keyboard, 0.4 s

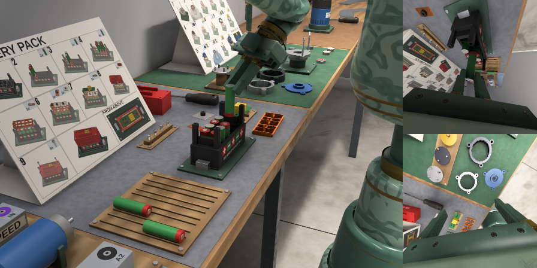R 193 263 1295, 0 100 0, 98 0 20, 110. L 70 318 921, -58 71 -40, 57 -1 -83, 20. Base. Camera 467, 0 42 91, 100 0 0

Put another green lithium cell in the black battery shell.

L> f8 x8
